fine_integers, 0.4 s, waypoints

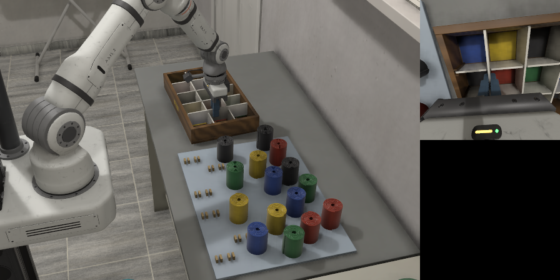R 534 328 831, 0 0 -100, -6 100 0, 3. Base. Camera 178 -1071 1804, 19 78 -60, 97 -24 -1
53411,32760,83098,-916,31402,-39,305,0,0,0

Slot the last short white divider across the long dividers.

53428,32779,81358,-915,31408,-30,0,-3,0,0
